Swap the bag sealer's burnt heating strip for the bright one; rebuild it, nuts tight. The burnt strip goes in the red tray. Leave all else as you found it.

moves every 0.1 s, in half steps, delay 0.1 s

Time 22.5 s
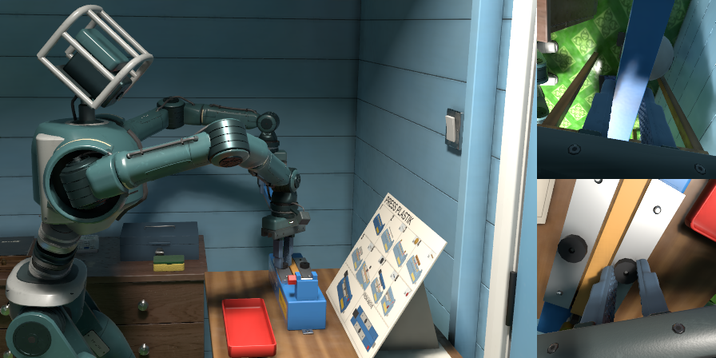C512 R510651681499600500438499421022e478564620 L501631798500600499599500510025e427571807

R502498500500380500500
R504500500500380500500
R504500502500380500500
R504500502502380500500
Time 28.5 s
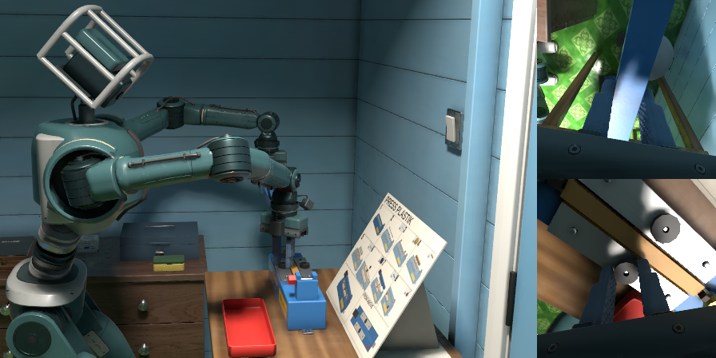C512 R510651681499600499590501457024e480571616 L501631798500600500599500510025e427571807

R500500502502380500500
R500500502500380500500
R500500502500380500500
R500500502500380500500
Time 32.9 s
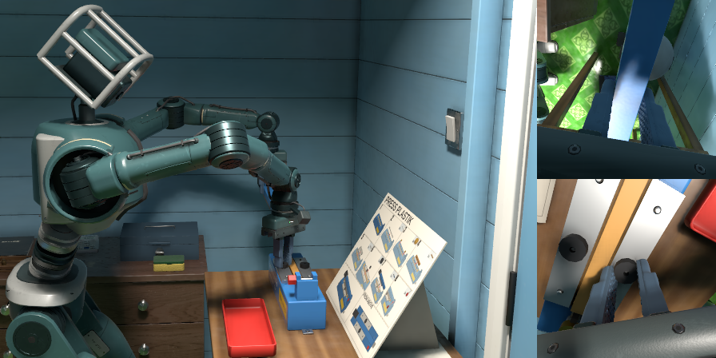C512 R510651681499600500439499421022e479565619 L501631798500600499599500510025e427571807

R502500500500380500500
R502500500500382500500
R502500502500380500500
R502500502500380500500
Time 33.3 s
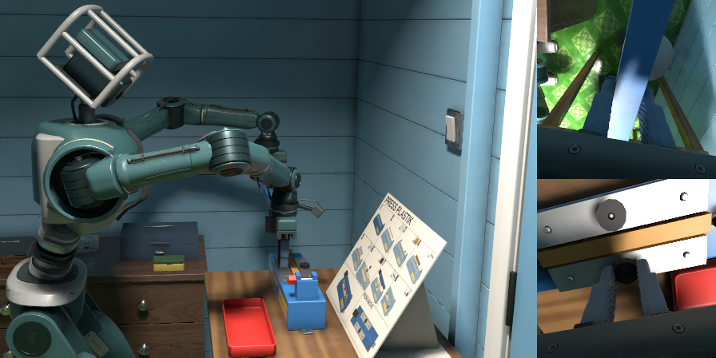C512 R510651681499600500512500401022e479568617 L501631798500600500599500510025e427571807

R502500502502380500500
R502500502502380500500e501510494
R502500502502380500500
R502500504502382500500
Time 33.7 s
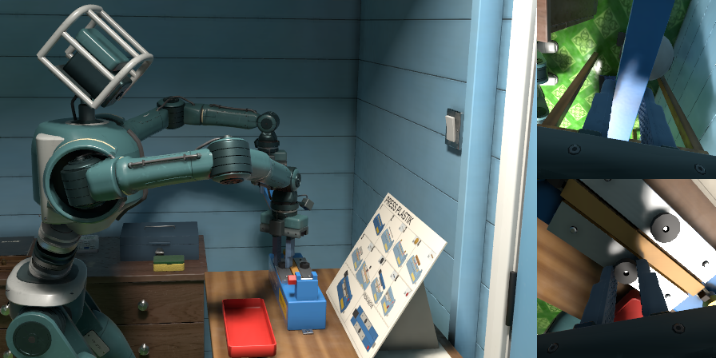C512 R510651681499600499591501458022e480571616 L501631798500600500599500510025e427571807

R502500504502380500500
R500500504502382500500
R500500504502382500500e500506496
R500500502502380500500
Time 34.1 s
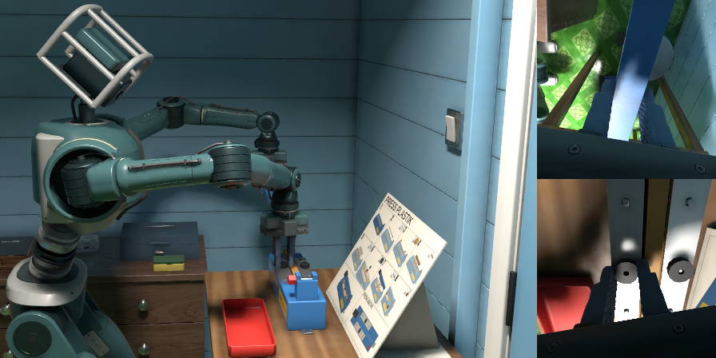C512 R510651681499600499590501544022e480574615 L501631798500600500599500510025e427571807

R500500502500380500500
R498500502500380500500
R498500502500380502500
R498500502500378502500
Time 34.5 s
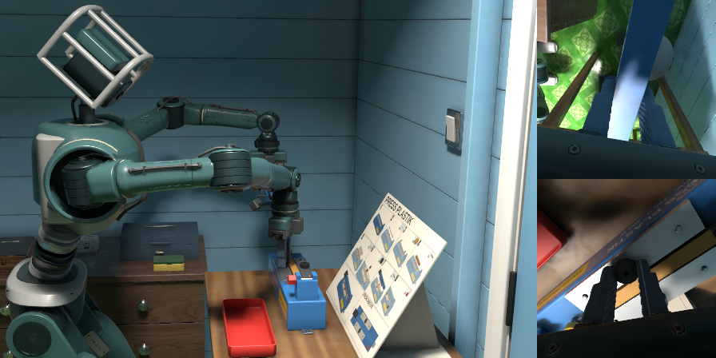C512 R510651681500600500523500597022e480576614 L501631798500600499599500510025e427571807

R498500500500380500500e500502498
R498500500500390500500
R498500500500432500500
R500500500500474500500
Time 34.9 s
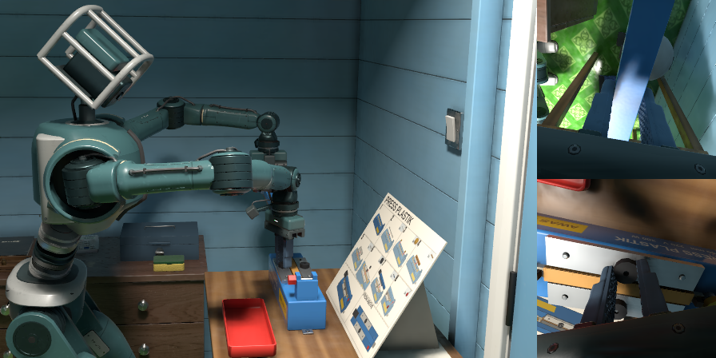C512 R510651681499600500447500585022e481578614 L501631798500600499599500510025e427571807

hold
hold
R500500500500550500511
R500500500500600500500
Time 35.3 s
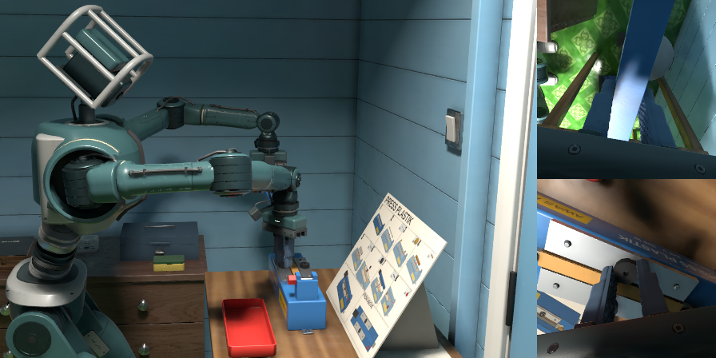C512 R510651681499600500431499572022e481578614 L501631798500600499599500510025e427571807

R500500500500618500500
R500500498500620500500e498486500
R500500500500618500500
R500498500500620500500
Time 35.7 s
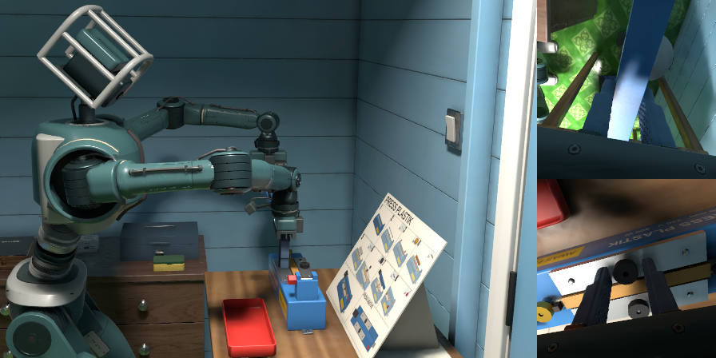C512 R510651681499600500493500600033e481577614 L501631798500600499599500510025e427571807

R500500500500620500500
R500500500502620500500
R498500500502620500500e498486502
R500500498500618500500
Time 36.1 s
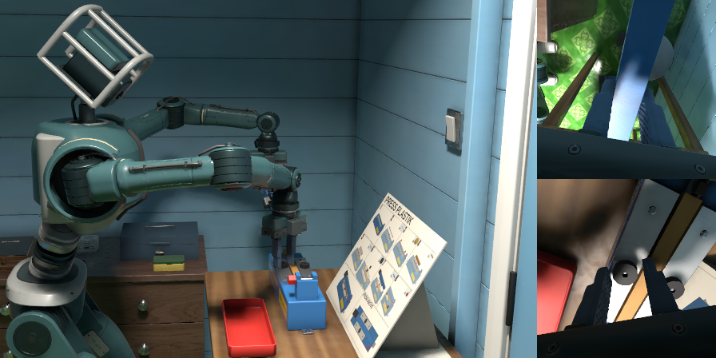C512 R510651681499600500581501559033e480575615 L501631798500600500599500510025e427571807

R500498500500618500500
R500500500500620500500
R500500500500620500500
R500500500500618500500e497480506
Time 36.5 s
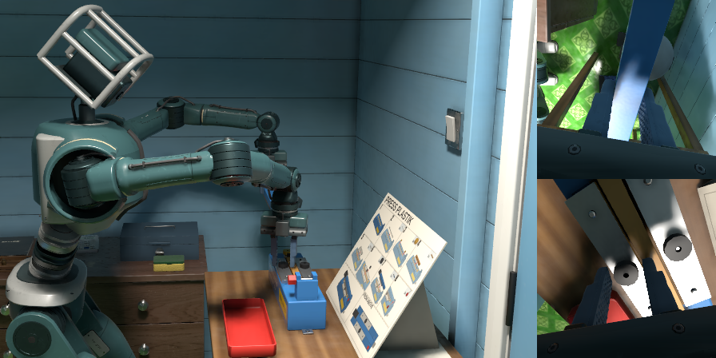C512 R510651681499600500596501474033e480573616 L501631798500600499599500510025e427571807

R498500500500618500500
R500498500500620500500
R500500500500620500500
R500500500500620500500
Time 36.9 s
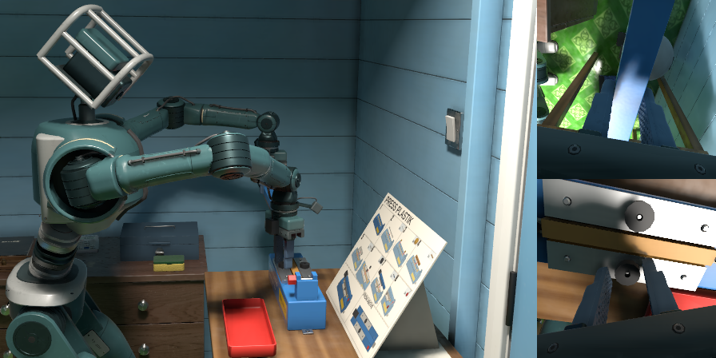C512 R510651681499600500540500409033e480569617 L501631798500600499599500510025e427571807

R500500500500618500500
R500500500500620500500e495478512
R500500500500620500500
R500498500500618500500
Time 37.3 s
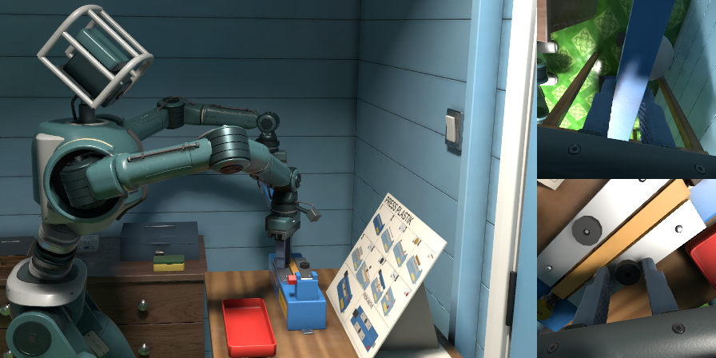C512 R510651681499600500454500411033e479565619 L501631798500600500599500510025e427571807

R498498498500618500500
R500500498500602500467
R500500500500520500500
R500500502500440500500
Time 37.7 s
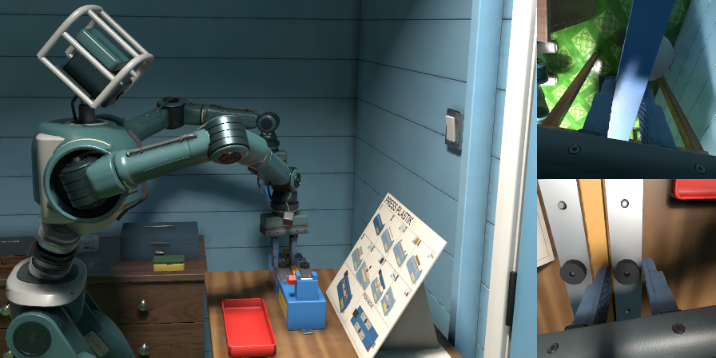C512 R510651681499600500403499476029e478561622 L501631798500600499599500510025e427571807

R500498500500438500500
R500498500500472500500
hold
hold
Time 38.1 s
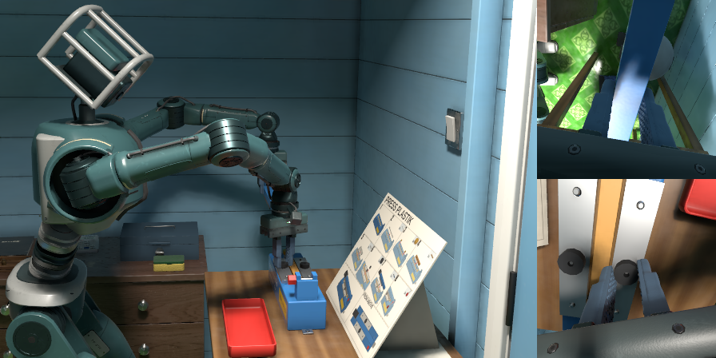C512 R510651681499600500415499448024e478563620 L501631798500600499599500510025e427571807

hold
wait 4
R500496500500450500500
R500496500500400500500e503512492
R500496500500384500500
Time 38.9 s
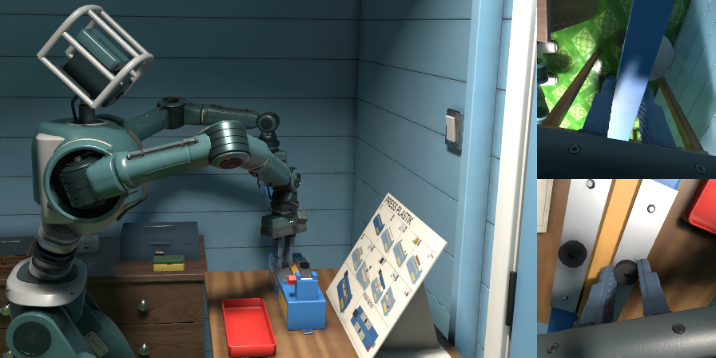C512 R510651681499600500424499435024e479564620 L501631798500600499599500510025e427571807

R500496500500382500500
R500496500500380500500
R500496500500382500500
R500498500500380500500e502510496
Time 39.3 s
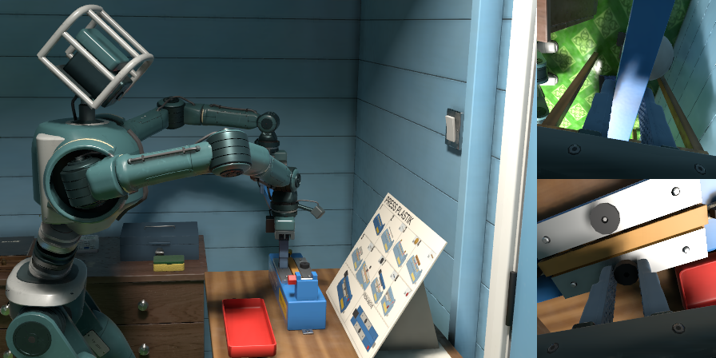C512 R510651681499600500513500401024e479568617 L501631798500600499599500510025e427571807

R500498500500382500500
R500498500500380500500
R500498500500382500500
R500498500500382500500
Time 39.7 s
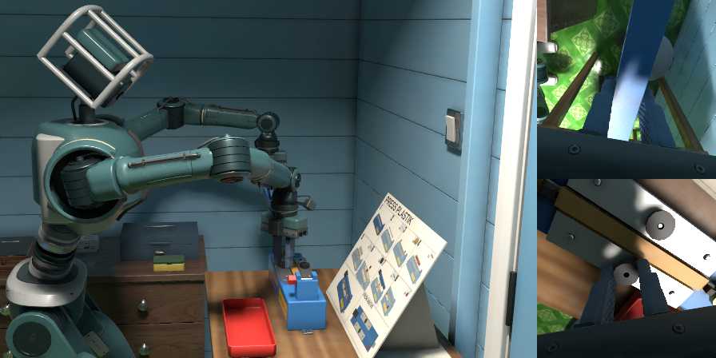C512 R510651681499600500585501448024e480571616 L501631798500600499599500510025e427571807

R500498500500380500500
R500498500500380500500e502508500
R500498500500382500500
R500498500500380500500
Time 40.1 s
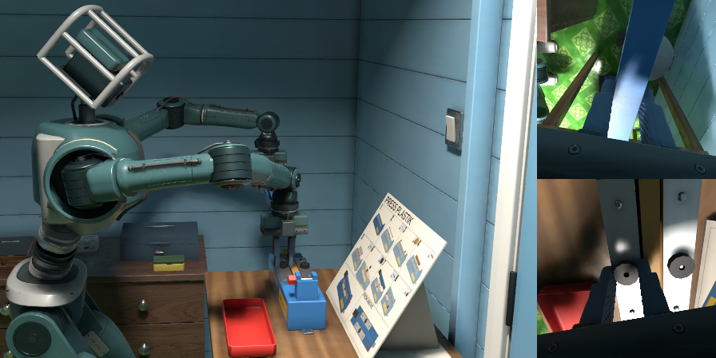C512 R510651681499600500597501523024e480574615 L501631798500600500599500510025e427571807

R500498500500382500500
R500498500500380500500
R500498500500382500500e500502498
R500498500500382500500
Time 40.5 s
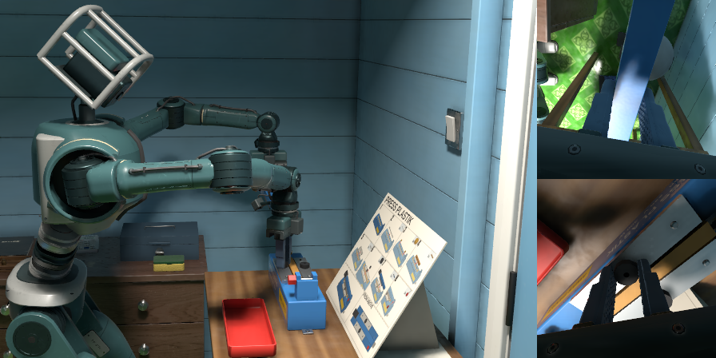C512 R510651681499600500543500590024e481577614 L501631798500600499599500510025e427571807

R500498500500382500500
R500498500500380500500
R500498500500388500500
R500498500500430500500
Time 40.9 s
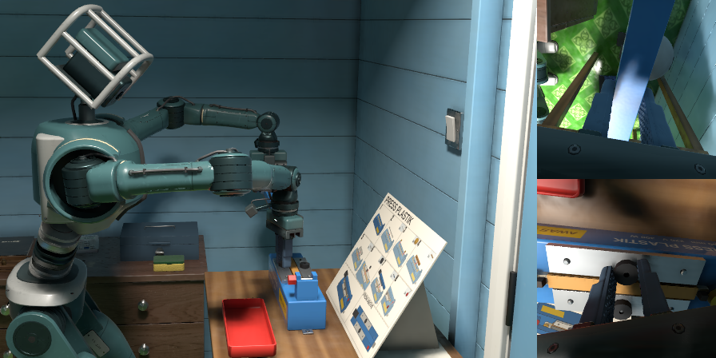C512 R510650681499600500447499585024e481578613 L501631798500600500599500510025e427571807

R500494500
hold
hold
hold
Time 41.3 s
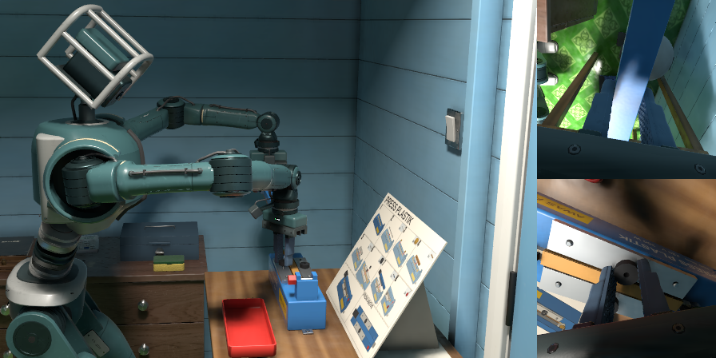C512 R510649681499600500431499573024e481579613 L501631798500600499599500510025e427571807

hold
R498500500
R498502500
hold
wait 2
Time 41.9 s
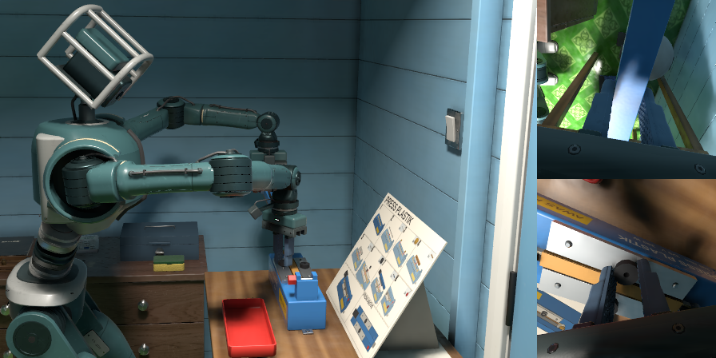C512 R510650681499600500431499573024e481579613 L501631798500600499599500510025e427571807

R500490500
R498478500500502500500
R493470507500514500500
R486470519500532500500e499476514
R470482543500564500500e501476532
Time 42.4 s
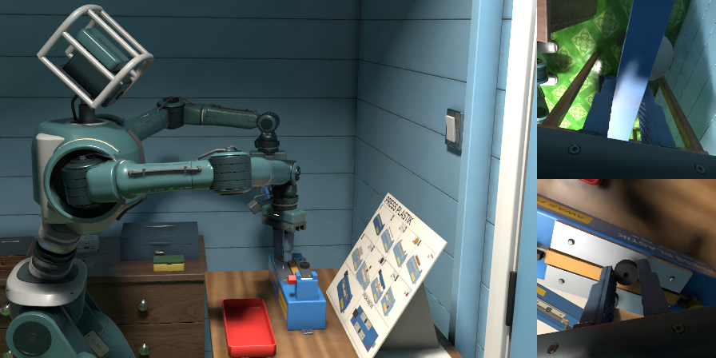C512 R510647681499600500433499574024e480577613 L501631798500600499599500510025e427571807

R456500564500594500500
R448518575500608500500
R447530577502610500500
R446542575502612500500
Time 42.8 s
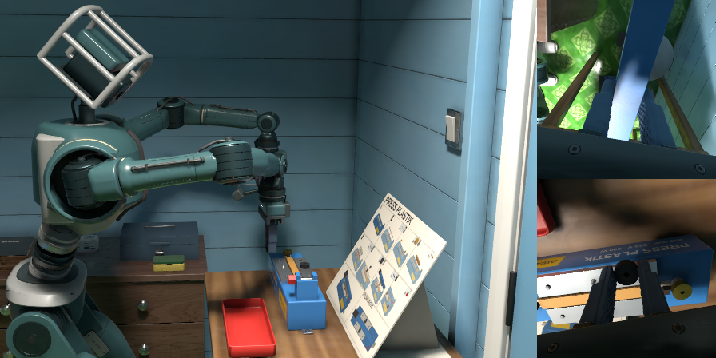C512 R502644692499600500481500598024e481574623 L501631798500600500599500510025e427571807

R448550573500612500500
R456556564500612500500e494516571
R463558554502612500500
R473556539502606500500
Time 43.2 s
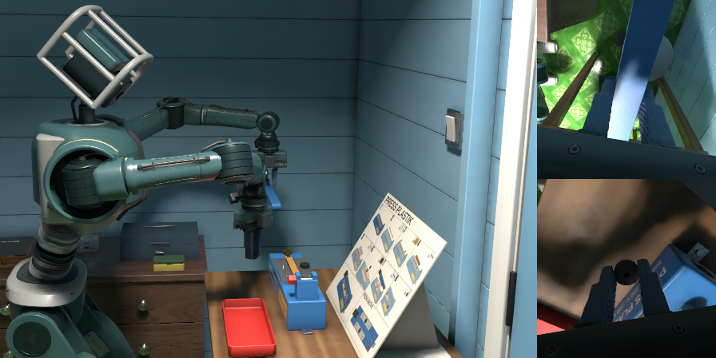C512 R490656710499600499568501574024e480577639 L501631798500600500599500510025e427571807

R482554526502594500500
R491546515500564500500
R497536506500530500500
R500526500
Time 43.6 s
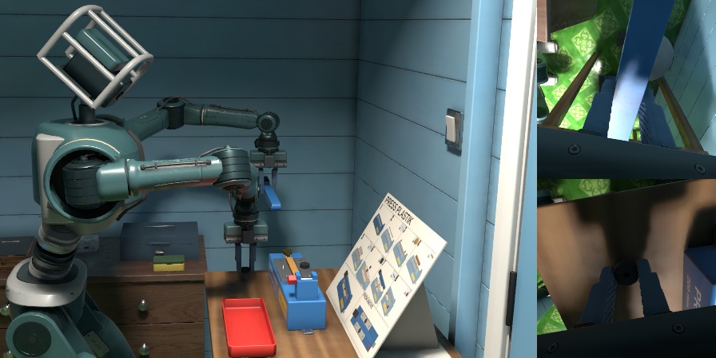C512 R485667716499600500599501516024e479582647 L501631798500600500599500510025e427571807

R500518498
R500508500
hold
hold
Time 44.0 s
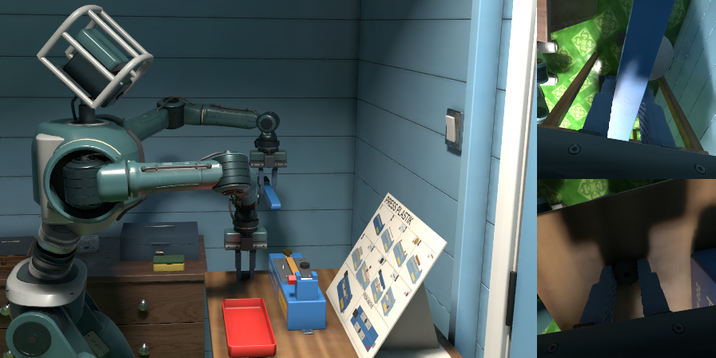C512 R485671716499600500599501512024e479585647 L501631798500600500599500510025e427571807

R500500500
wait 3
R500500500500500500510
hold
hold
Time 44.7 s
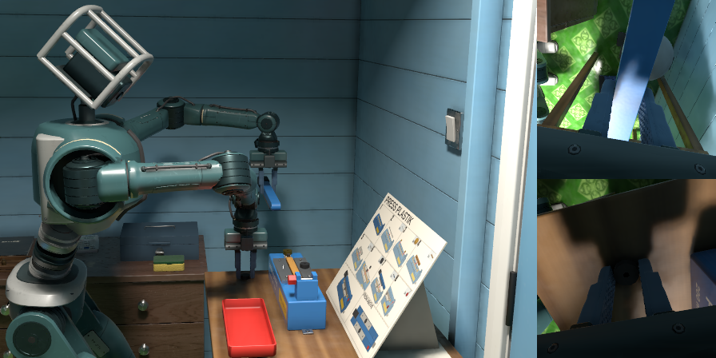C512 R485671716499600500599501512031e479585647 L501631798500600499599500510025e427571807

hold
hold
R498488500
R498474498500502500500
R502458496500526500503
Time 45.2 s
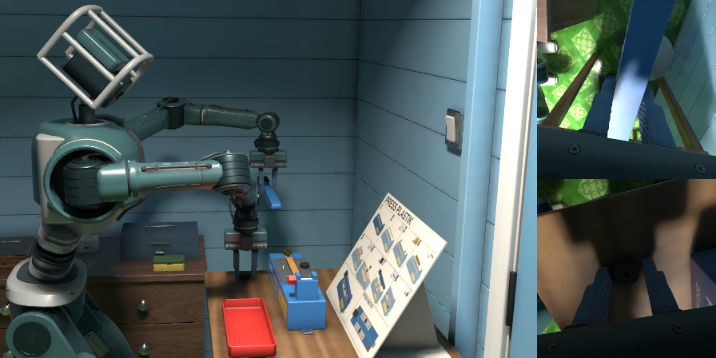C512 R485670716499600500599501512034e479584647 L501631798500600499599500510025e427571807

R507444493500558500500
R517440486500586500500
R524444478502604500500
R530452471502612500500
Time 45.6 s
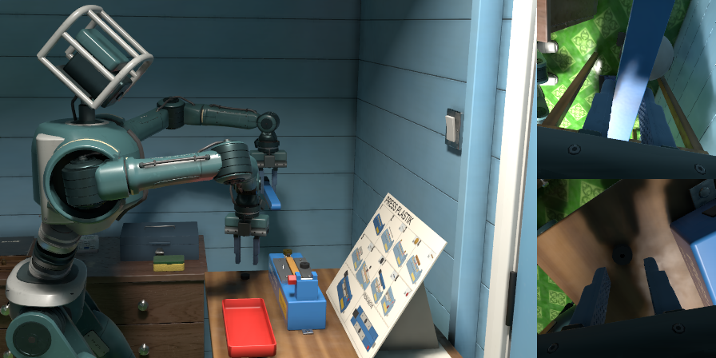C512 R486661715499600500598501483037e479577644 L501631798500600499599500510025e427571807

R535458467500616500500
R541464464500616500500e496462476
R543470462500614500500
R545474460500616500500
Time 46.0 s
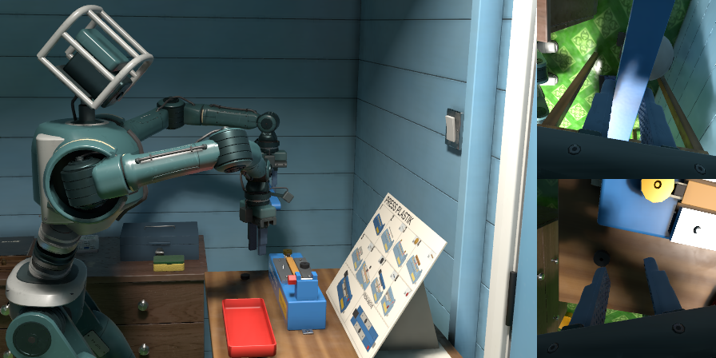C512 R495650708500600501543501410037e479569638 L501631798500600499599500510025e427572807

R546480458500616500500
R546484458500614500500
R548486458500614500500
R548490458500614502500
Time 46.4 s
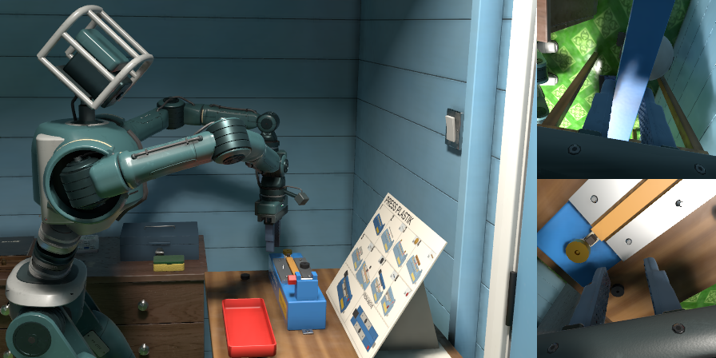C512 R505645699500600500458500409037e478564632 L501631798500600499599500510025e427572807

R548494458500614502500
R548498456500612500500e497488492
R548500458500604500500e497492494
R541508462500572500500e501504494
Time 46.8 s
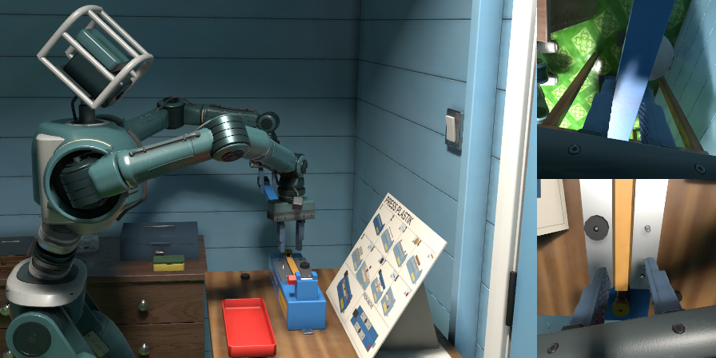C512 R516644689499600500404499473037e478561630 L501631798500600499599500510025e427571807

R533516469500536500500
R520518480
R507518493
R502512500
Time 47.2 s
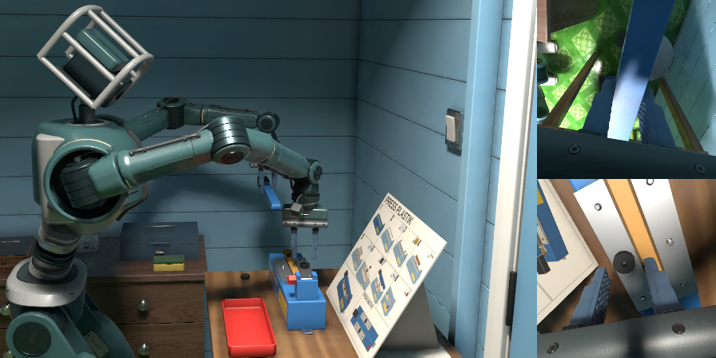C512 R523647683499600500400499507037e479563628 L501631798500600500599500510025e427571807

R500504500500500500500
hold
hold
R500510500500500500496
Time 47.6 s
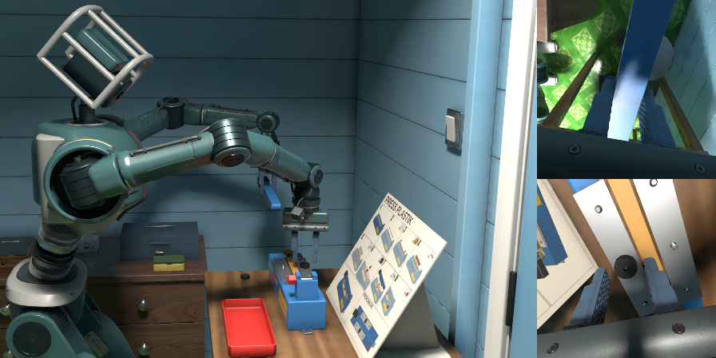C512 R523648683499600500400499507037e479564628 L501631798500600499599500510025e427571807

R502518500
R502516500
R500508500500500498467
hold
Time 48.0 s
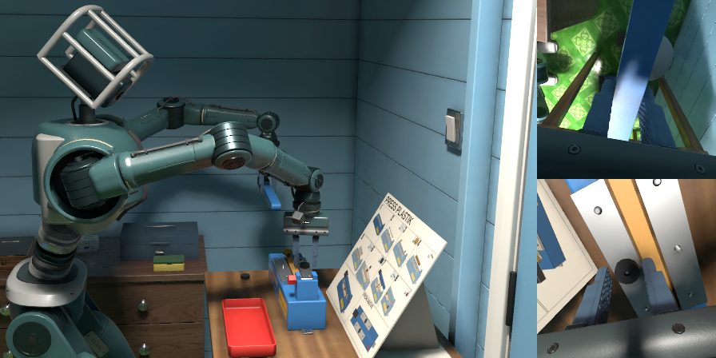C512 R523651683499600500400499507028e479566629 L501631798500600499599500510025e427571807

hold
hold
R500500500500492500500
R500500500500450500500
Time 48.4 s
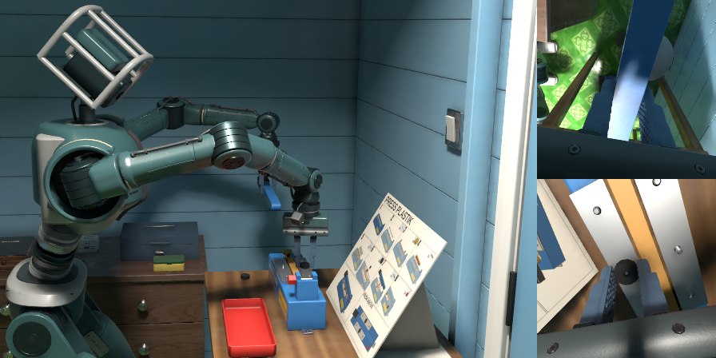C512 R523651683500600500400500507023e479566629 L501631798500600499599500510025e427571807

R500500500498404500500
R500500500498384500500
R500500500500384502500
R500500500500382502500
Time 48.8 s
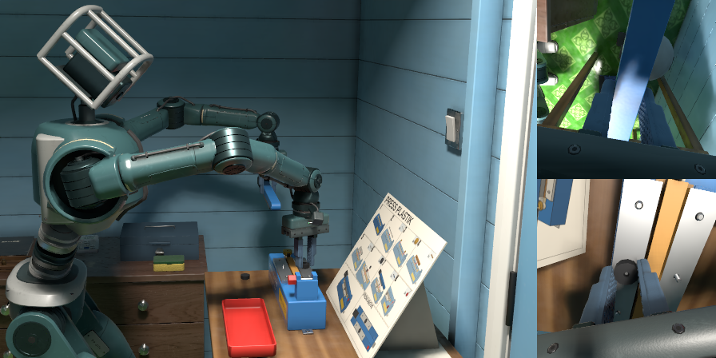C512 R523651683500600500419500441023e480568627 L501631798500600499599500510025e427571807

R500500500500380500500
R500500500500380500500
R500500500500380500500e502508496
R500500500498380500500
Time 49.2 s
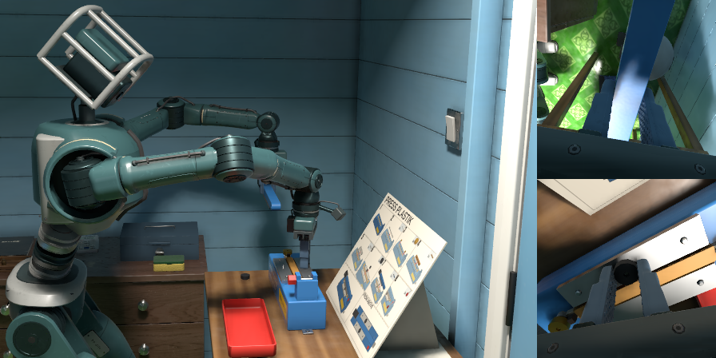C512 R523651683499600500495500400023e481572625 L501631798500600499599500510025e427571807

R500500500498382500500
R500500500500382500500
R500500500500382500500
R500500500500380500500
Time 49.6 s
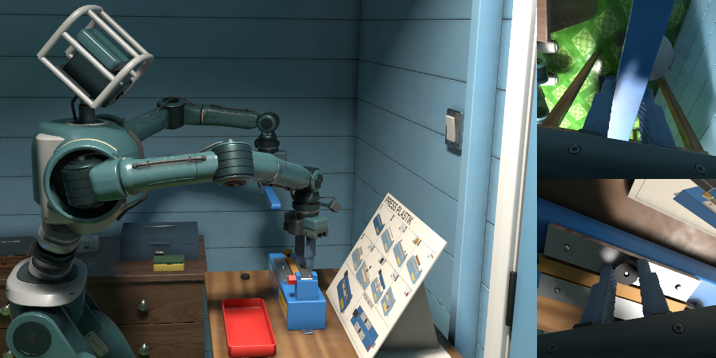C512 R523651683499600499575500434023e481575624 L501631798500600499599500510025e427571807

R500500502500382500500
R500500502500380500500
R500500502500380500500e500502500
R500500500500380500500
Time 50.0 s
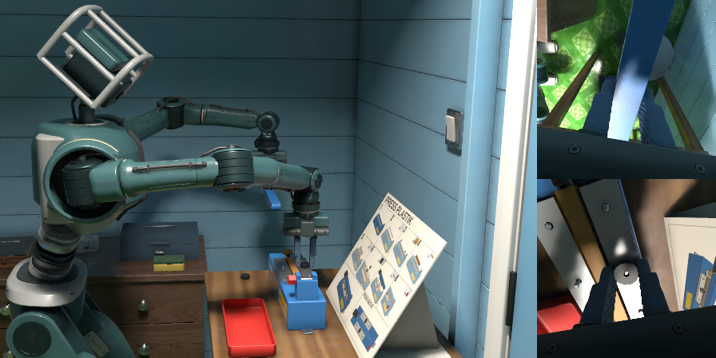C512 R523651683500600500599500517023e481578623 L501631798500600500599500510025e427571807

R500500500500382500500
R500500500500382502500
R500500502498380502500
R500500502498380500500
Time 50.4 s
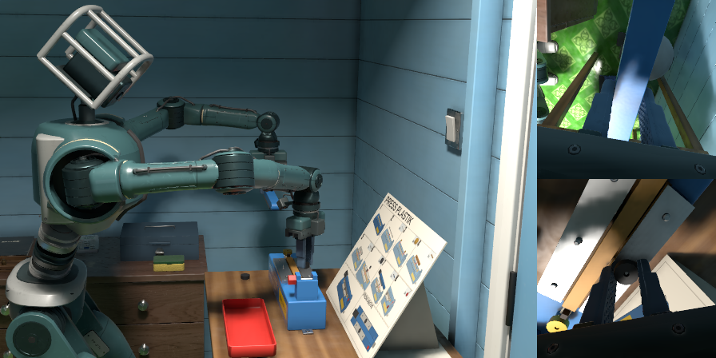C512 R523651683499600500549500587023e482579622 L501631798500600500599500510025e427571807

R500500500500380500500
R500500500500380500500
R500500500500388500500
R500500502500430500500
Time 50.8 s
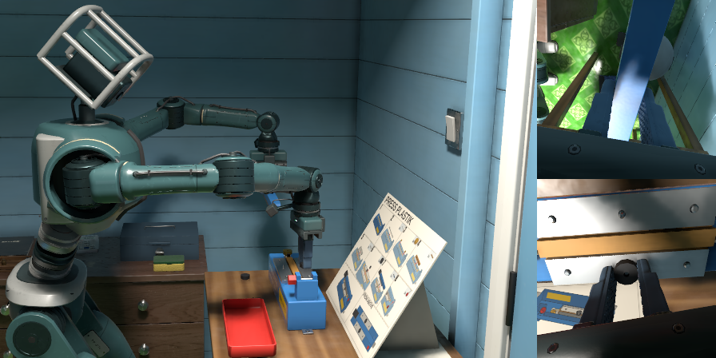C512 R523651683499600500463500593023e482581621 L501631798500600499599500510025e427571807

hold
R500500500500496500500
hold
hold
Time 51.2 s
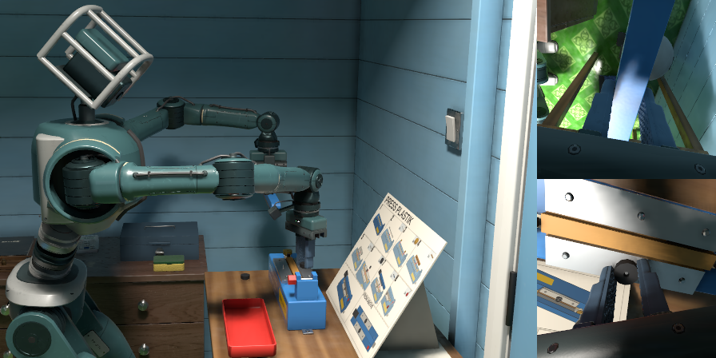C512 R523651683499600500444500583023e482582621 L501631798500600500599500510025e427571807

R500500500500550500510e501488506
R500500500500600500500
R500500500500618498500
R500500500500618500500
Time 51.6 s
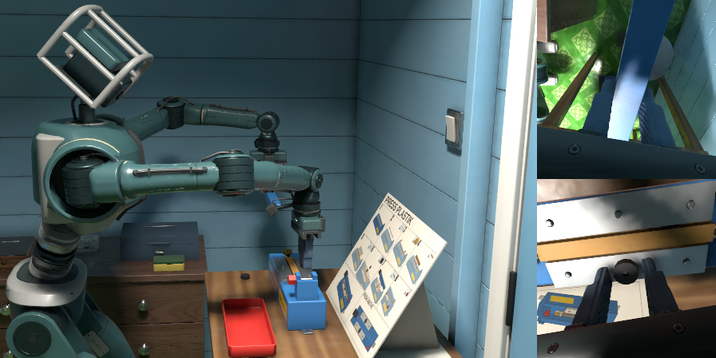C512 R523651683499600500488500599033e482580622 L501631798500600499599500510025e427571807

R500498500500620500500
R500498500500620500500
R500500500500620498500
R500500500500620498500e498486504
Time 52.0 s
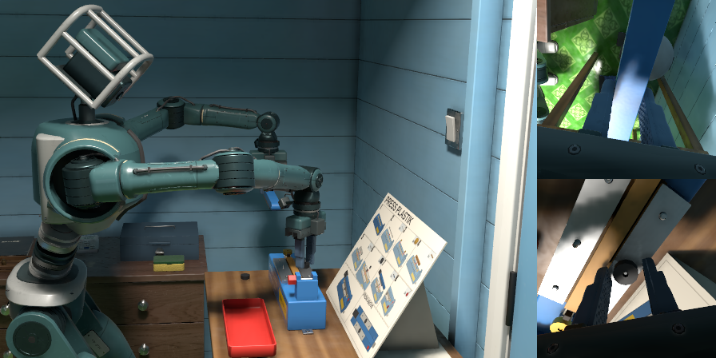C512 R523651683499600499571501571033e482579622 L501631798500600499599500510025e427571807

R498500500502618500500
R498500500502618500500
R500500498500620500500
R500498500500620500500
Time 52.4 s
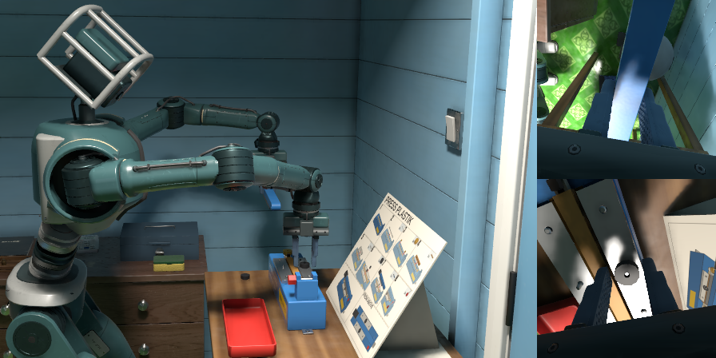C512 R523651683499600500599501489033e481577623 L501631798500600500599500510025e427571807

R500498500500618498500e499486506
R500500500500618498500
R500500500500620500500
R500500500502618500500
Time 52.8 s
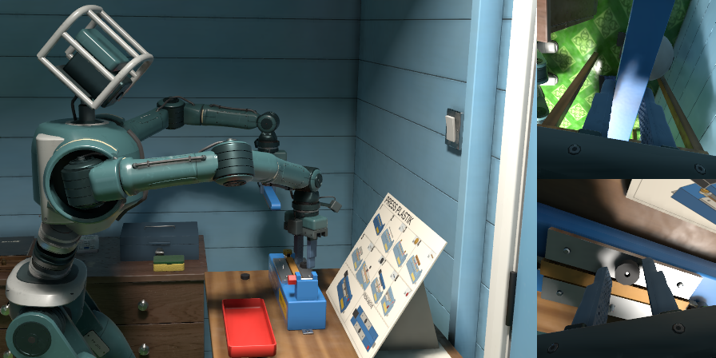C512 R523651683500600499563500422033e481575624 L501631798500600499599500510025e427571807

R500500500502618500500e497482506
R500500498500620500500
R500498500500618500500
R500500500500618500500
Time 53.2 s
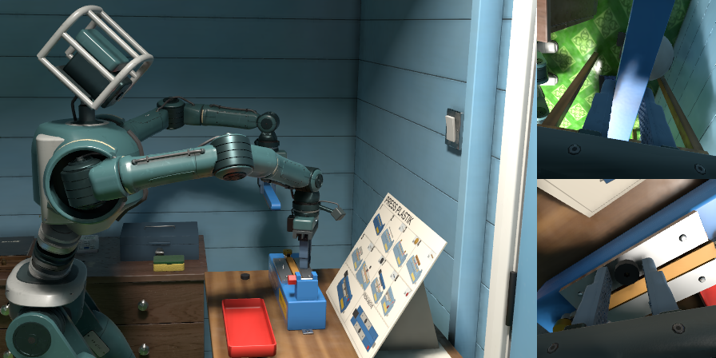C512 R523651683499600500479500402033e481571626 L501631798500600500599500510025e427572807

R500500500500620500500
R500500500500620500500
R498500500500620500500
R500498500500604500467
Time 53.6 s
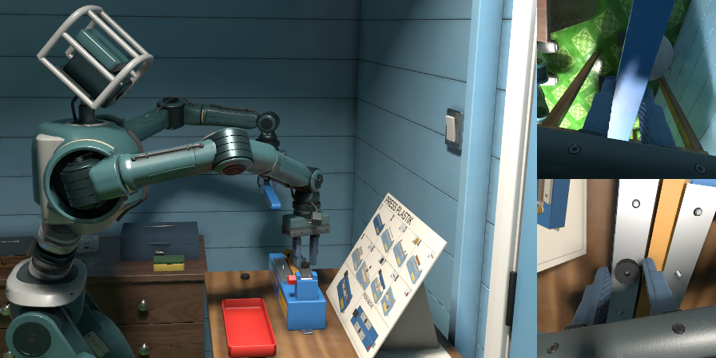C512 R523651683499600500411499455033e480569627 L501631798500600499599500510025e427572807

R500498500500518500500
R500500498500430500500
R500502498500388500500
R502502498500382500500e504510496
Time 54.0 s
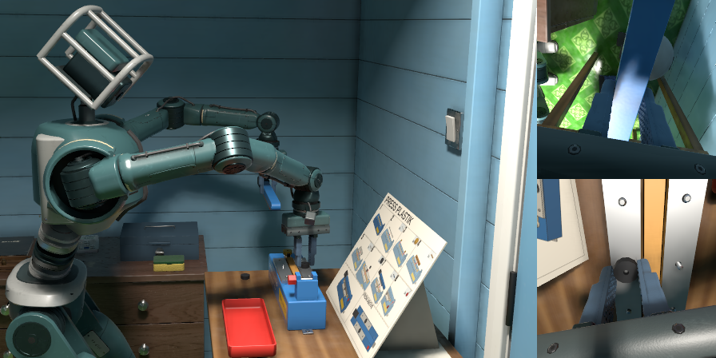C512 R523651683499600500408499461023e480568627 L501631798500600499599500510025e427572807

R502502498500380500500
R502502498500382500500
R502502500500380500500
R502502500500380498500
